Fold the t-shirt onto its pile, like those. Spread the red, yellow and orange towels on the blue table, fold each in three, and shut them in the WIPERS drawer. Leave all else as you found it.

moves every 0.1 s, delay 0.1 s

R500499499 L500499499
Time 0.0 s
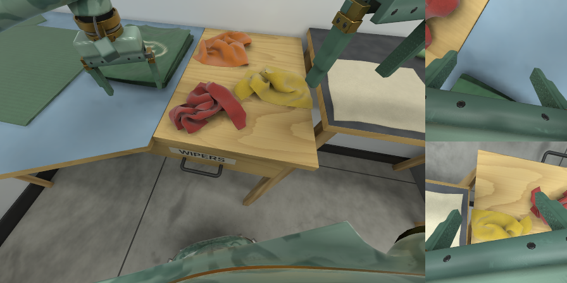C559 R552540300499600500402499480110e618513288 L451571329499600500402499480110e400528280 E489559

E509496
E533485
E566470
E599454
E623443
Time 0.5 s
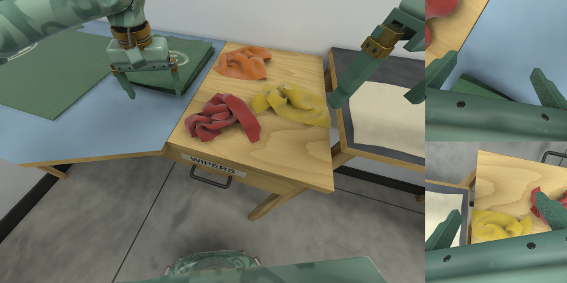C555 R562541290499600500400499496110e625515267 L467572335499600500400499496110e409529295 E498555

E635438
E631440
E613448
E582462
hold
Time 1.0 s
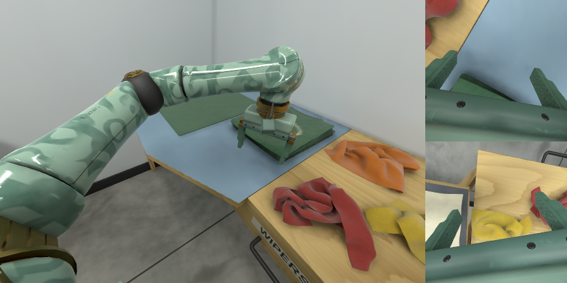C537 R585547237500600501419499559110e621521180 L538579330499600500419499558110e468535335 E537537

hold
hold
hold
hold
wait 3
R499496499e499497499 L500496500e499493499
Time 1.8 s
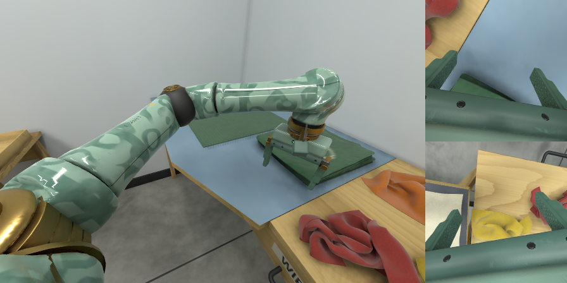C534 R586549227500600501426499567110e615522166 L549580325499600500426499567110e480536338 E543534

R499492499e497491498 L500491499e498485497
R499487499e496486497 L499486499e497479494
R499484498e495483496 L498482499501500499500e497477493
R499480499501500499500e494480496 L499479499e497475492
R499477499e494477497 L499477499e498473491
